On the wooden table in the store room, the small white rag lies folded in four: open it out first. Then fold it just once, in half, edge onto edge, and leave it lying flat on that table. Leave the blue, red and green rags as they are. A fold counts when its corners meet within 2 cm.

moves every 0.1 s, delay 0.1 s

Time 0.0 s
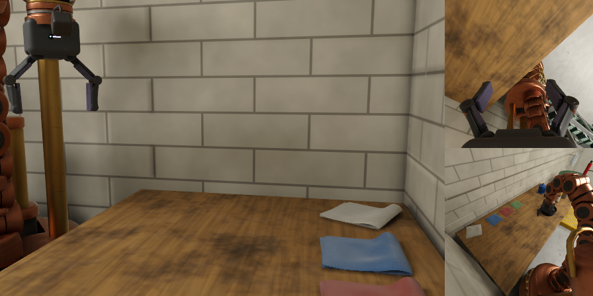C508 R439507411500600500416500446096e396448448

hold
R504501502500499499500
R510503506499498499494
R520506513498495498500
R531509519498493496492
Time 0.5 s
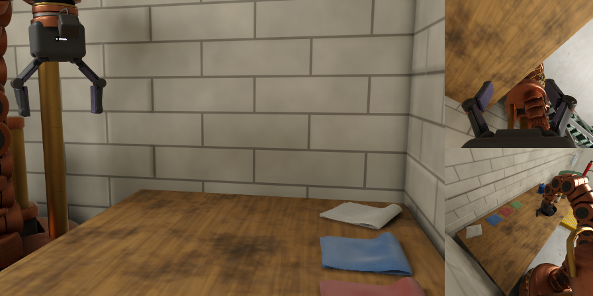C508 R444508414501600499418500443090e397448450

R539512524498491495500
R543514527497490494493
R545515529497490494500
R545515529497490493493
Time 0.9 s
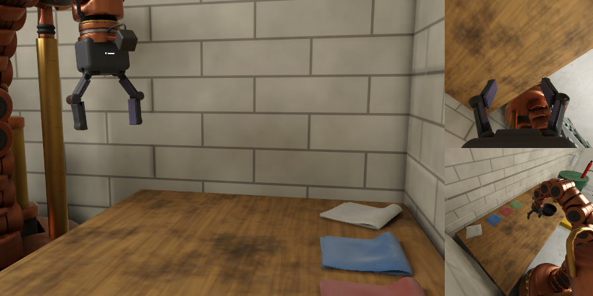C508 R461514425509600496426503433080e405450457

R546514528497489493500
R546514529497489493494
R546515529497489494500
R546515529497489493494
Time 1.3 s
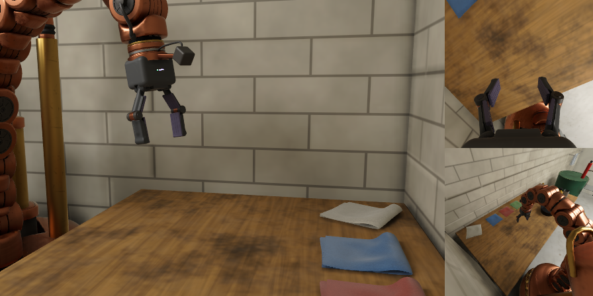C508 R480520436518598493438505422071e415454463

R546515529497489493500
R546515529497490493493
R546515529497490493500
R545515528497489493493
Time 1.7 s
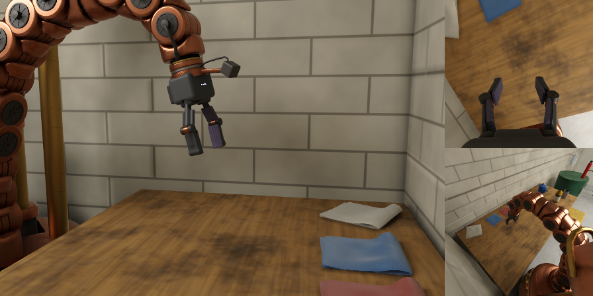C508 R500526448527596492451506413061e426459469

R546515528497489493500
R546515529498489494494
R546514529497489493500
R546515529497489493494
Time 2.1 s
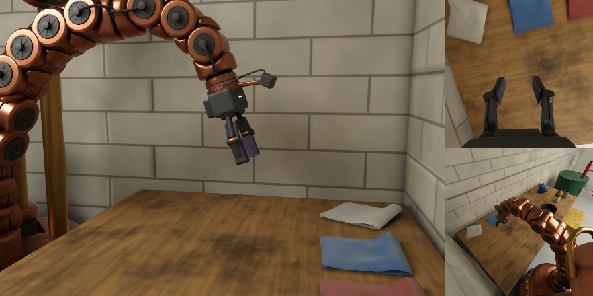C508 R519532460536593493466506406052e438466475

R545515529497489493500
R546514529497489493493
R546515528497489493500
R546516528497489493494
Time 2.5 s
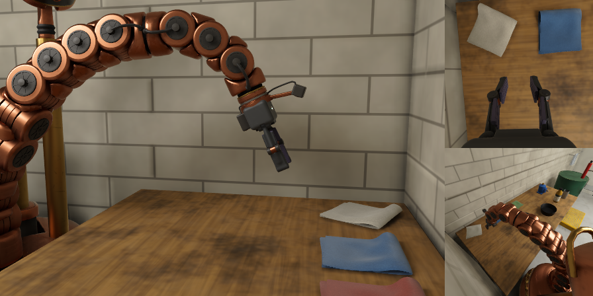C508 R538538472544590494481503402042e451475480

R544515528498490494500
R541514526498491494500
R534511520498492495500
R523508514498494496500
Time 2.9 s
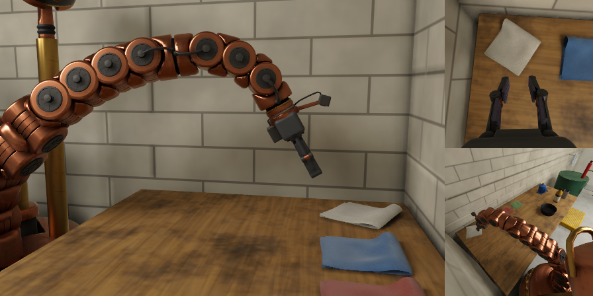C508 R555543483551586497494500400038e464486482

R513505508499496497500
hold
R501501500
R500500500
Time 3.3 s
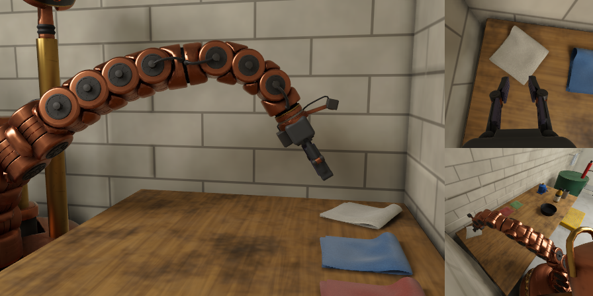C508 R559545485553585498497500400038e466489483

hold
R503502500
R508507500
R517516499
R526524498
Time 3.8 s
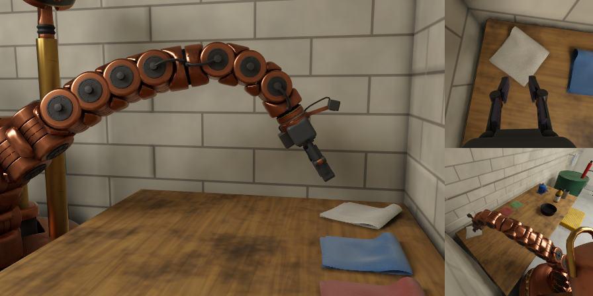C508 R561547485553585498497500400038e469493482

R530530498e530539496
R530531498501500499500e529542497
R522528499e521533499
R512523498e511518501
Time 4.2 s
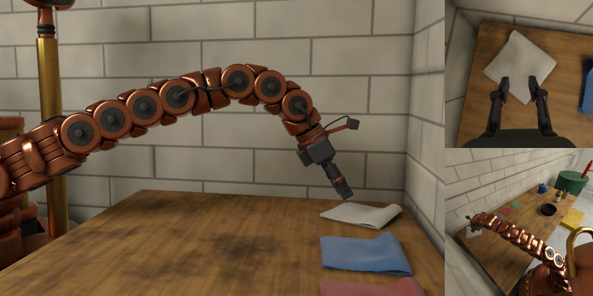C508 R573559484552585499497500400038e481510480

R504515501e502505502
R500511500
R499506499
R499503499500500500497
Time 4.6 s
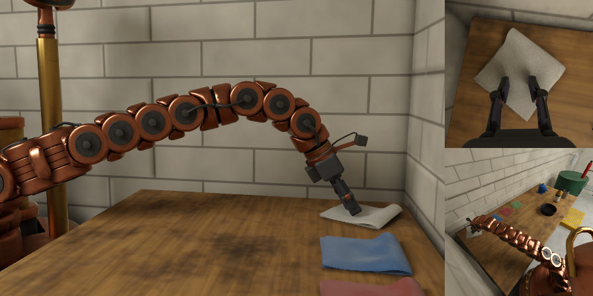C508 R575565484553585499497500400038e482511481

hold
hold
hold
hold
R492502499499499502500
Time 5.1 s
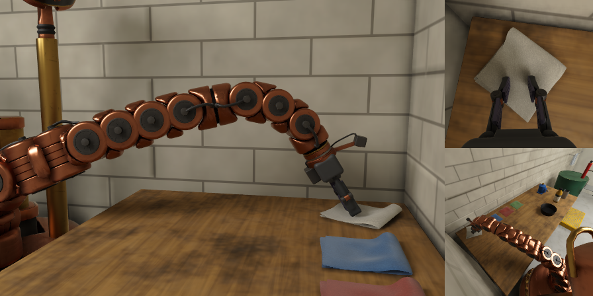C508 R575565484553585499497501400035e482511481

R482502499499498504500
R470502500500497507500
R463502501500495509500
R460502501499494509500
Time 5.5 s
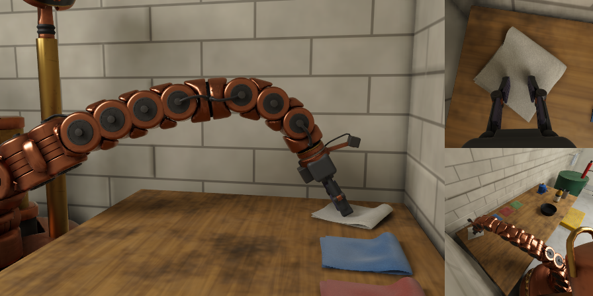C508 R566565484548588501501501400035e475502481

R459501500499494510500
R458502501499495510500
R458502501499495510500
R459502501498494510500
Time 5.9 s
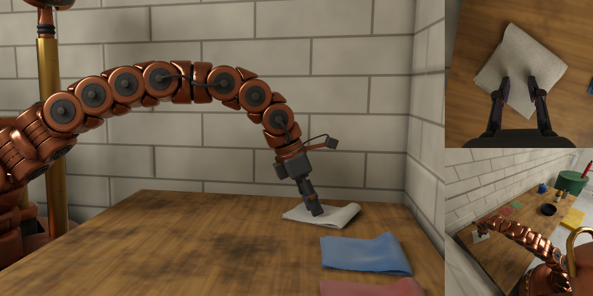C508 R549566485538593503508500400035e466492482

R459502501498494511500
R459502501498494510500
R459502500498494510500
R459502500498494510500
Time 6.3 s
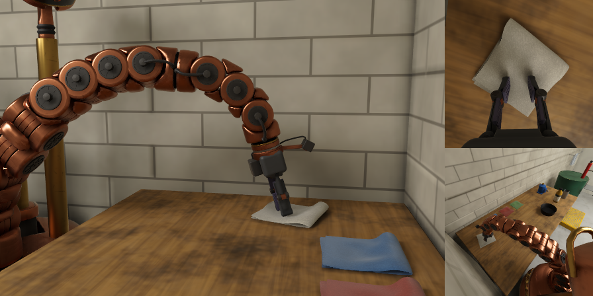C508 R532566485525597504517500401035e459485483

R460502501498495510500
R458502501498495510500
R459502500498495509500
R459502500497495509500
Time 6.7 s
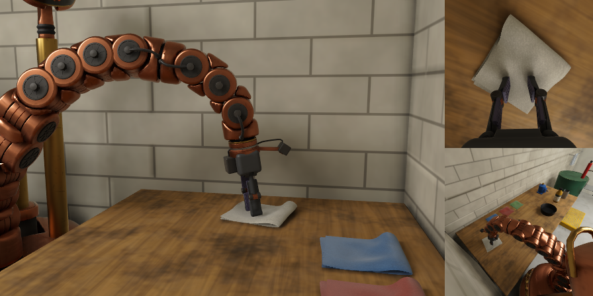C508 R513566485512599503525500403035e451479485

R459502500497495509500
R460502500498494506500
R459502499499495505500
R459501500499495504500
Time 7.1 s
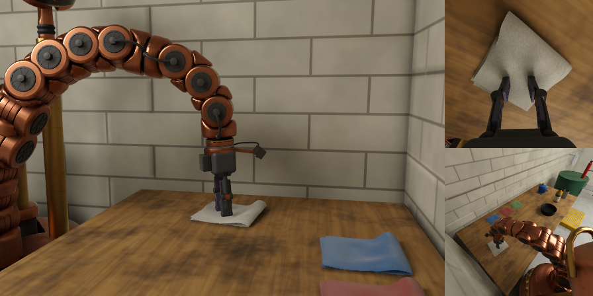C508 R498566485504600502531500405035e442474487

R460501500498495503500
R460501500499495502500
R459501500499495502500
R460501501499495501500
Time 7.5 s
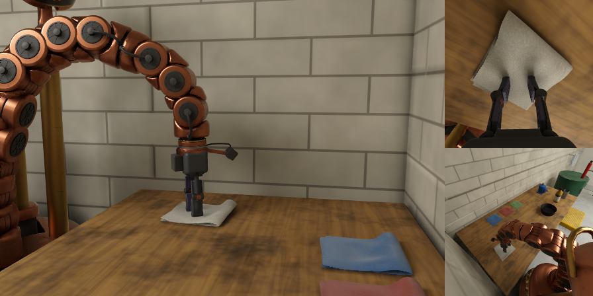C508 R481566485501600501537500407035e429470489

R462501500499495501500
R468501500500495501500
R476501500
R488501500
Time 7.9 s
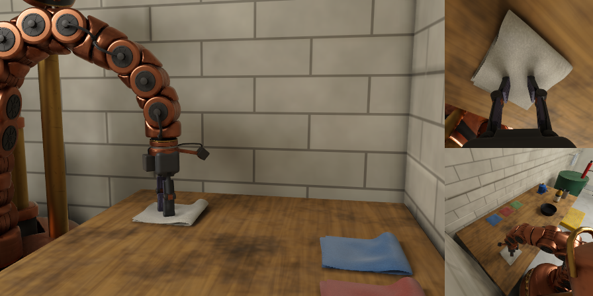C508 R467566486501600501544500410035e418467489

R496501500499499501500
hold
hold
hold
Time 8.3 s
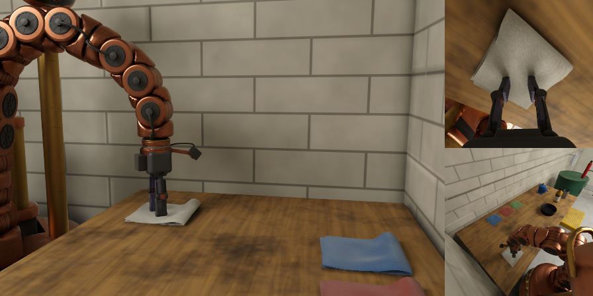C508 R465566486500600500545500410035e417466489

R500494500
R500487500
R499480501500496500500
R499477502500491500503
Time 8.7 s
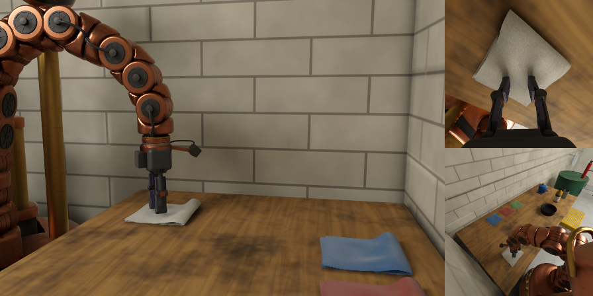C508 R464563486500600500545500411035e415464489

R498479503500487500500
R497486503500484500500
R496491504500483500500
R496493504500482500500
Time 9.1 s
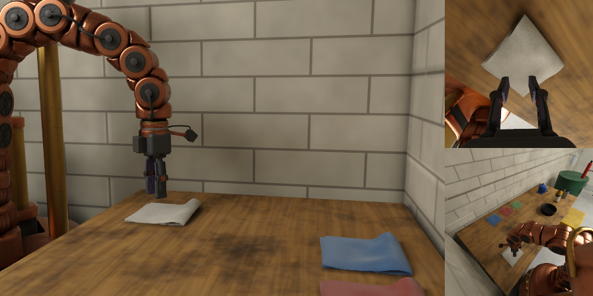C508 R463555487500600500562500422038e412461487

R496494504500482500500
R496495504500482500500
R496496504500482500503
R495496504500482500500
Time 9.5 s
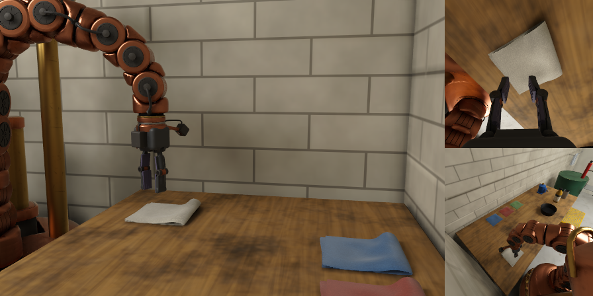C508 R461553489500600500580500440038e409460485

R495495504500482500500
R496495504500482500500
R496496504500483501500
R496496504500485501500
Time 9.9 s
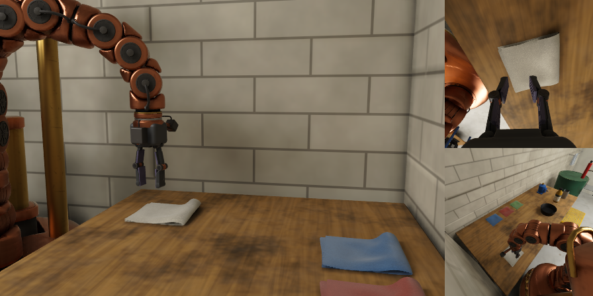C508 R460551491501600500593499464041e408459483

R497497502500489500500
R498498501500493500500
R499500501500496500500
hold
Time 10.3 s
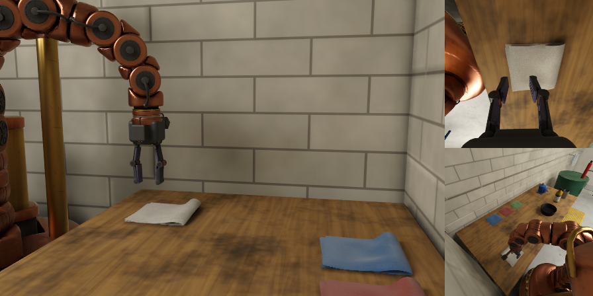C508 R459550491500600500597500478041e407459482

R499500500
hold
hold
hold
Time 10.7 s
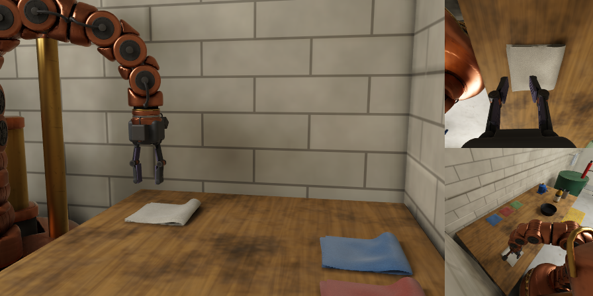C508 R458550492500600500598500478041e407459482

R498506498
R495513496500501500497
R492522493500501499500
R492527492500501498500
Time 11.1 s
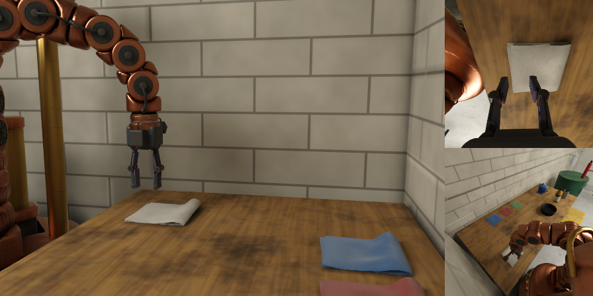C508 R457555490501600500597499477038e406460481

R493528494500501499500
R498523497
R499517499
R499511500
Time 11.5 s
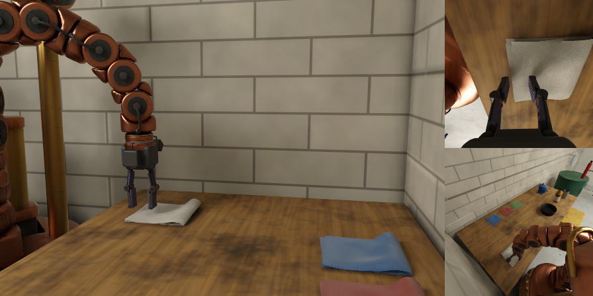C508 R455565488501600500597499477038e409464481

R500505500
hold
R500501500
hold
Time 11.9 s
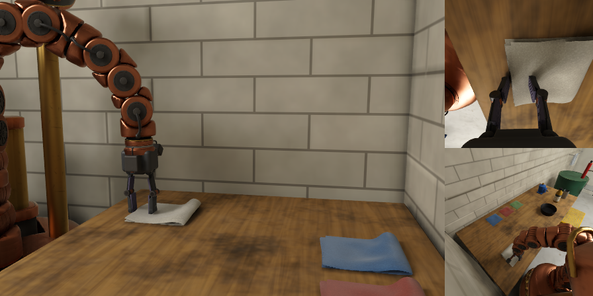C508 R455566488502600500597498477038e409465481

R500501500500500500494
R501501500
R502500499500500501489
R503501499
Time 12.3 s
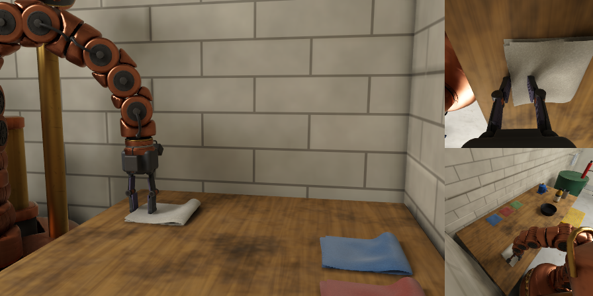C508 R456566488502600500597498476028e409465481

R503501499500500501490
R503501499500500500490
R503501499500500500490
R502501499
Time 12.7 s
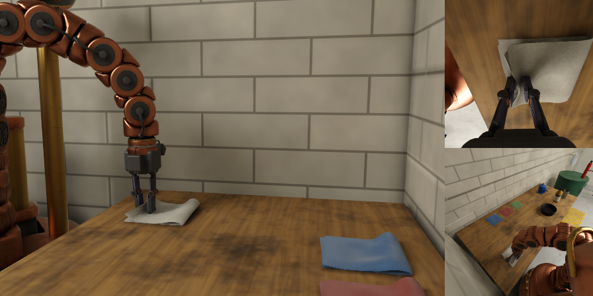C508 R457566488502600500597498476013e410465481

R502502499500500501495
R503501499
R503501499500500500497
R503501499
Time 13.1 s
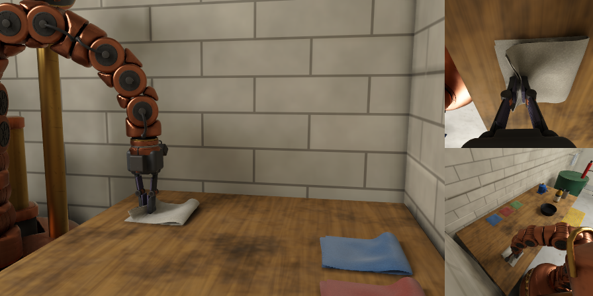C508 R458566488502600500597498477005e412465480

R503501499
hold
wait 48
R500500500
R501497500
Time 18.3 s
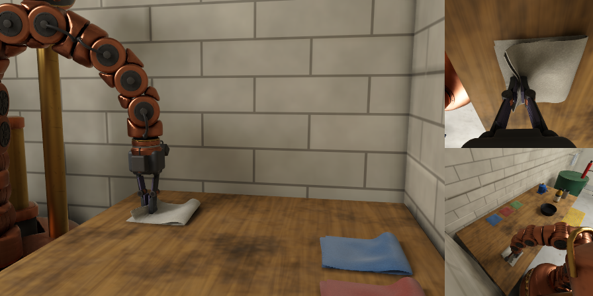C508 R459566487502600500597498477005e412465480

R502493500
R503491499500500500495
R504491499
R503494499
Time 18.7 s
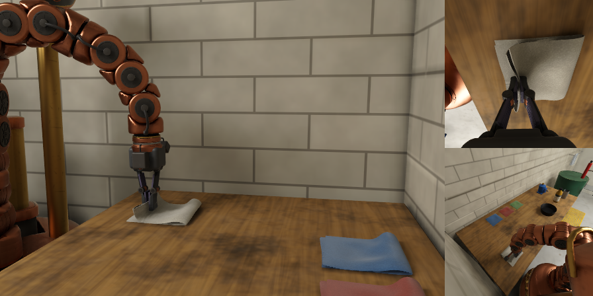C508 R460563487502600500597498477003e412464480

hold
hold
hold
hold
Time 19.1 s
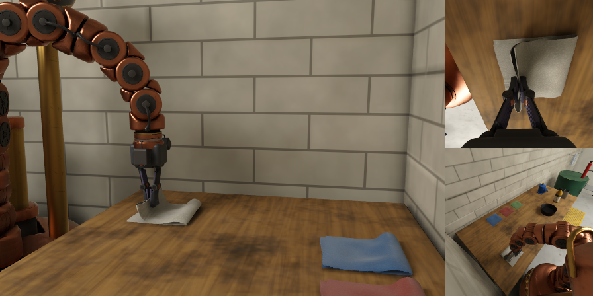C508 R461563487502600500597498477003e412464480

hold
R503494499
R508487498
R514478497
R520472495
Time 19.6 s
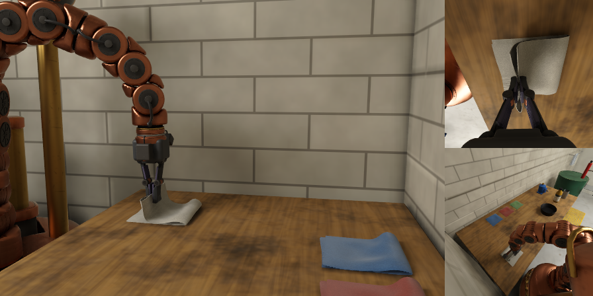C508 R464557486502600500597498476003e413462479

R528471493
R533475492
R537480491
R539485491
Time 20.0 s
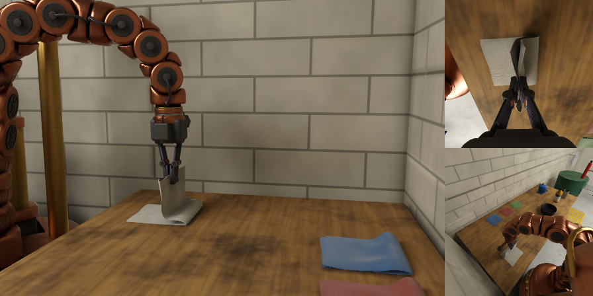C508 R477546483501600500597499477003e421461478

R540495490
R542504490
R541511490
R539516491
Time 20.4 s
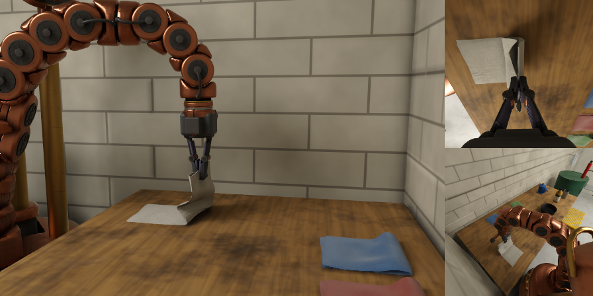C508 R494546479501600500597499476003e436466477

R533519492
R527520494
R522521495
R519523495
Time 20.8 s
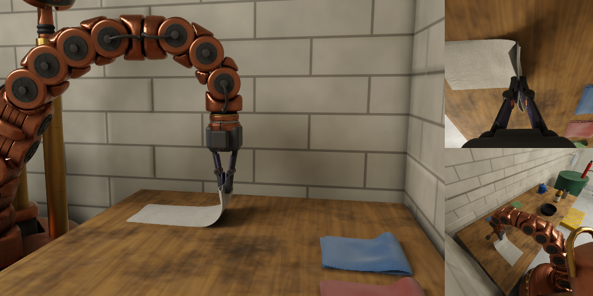C508 R506554476501600500597499477003e448474476

R517523495
R517522496
R514520497
R511514497
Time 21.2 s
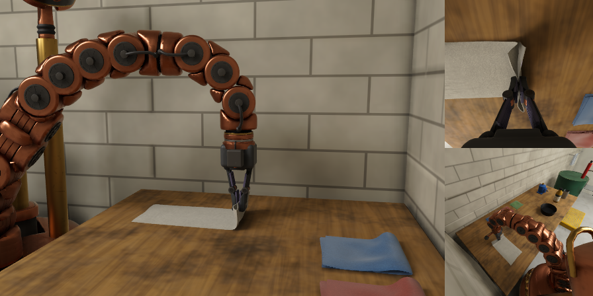C508 R513563475501600499597499477003e456481476

R505509498
hold
hold
hold
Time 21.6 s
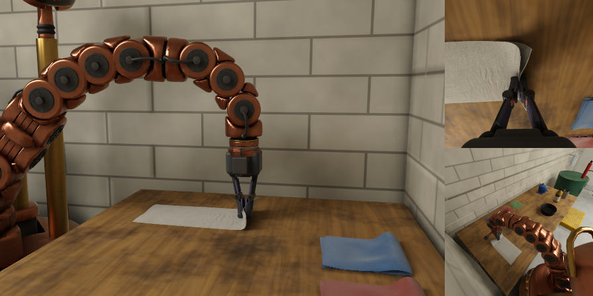C508 R514565474502600500597498476003e457482475

R503500500500500500511
R506500499500500500525
R509500498
R510499497500500500520
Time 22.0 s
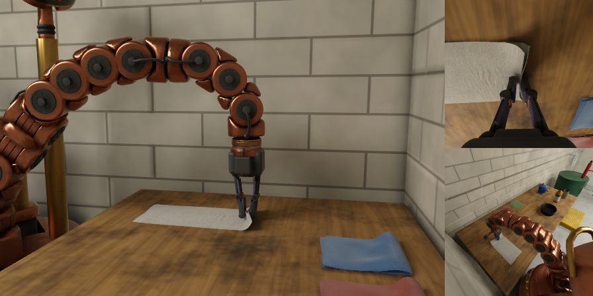C508 R517565474502600500597498476018e459484475

R514497496
R517492496500500500500
R513482497
R504475500500501500500
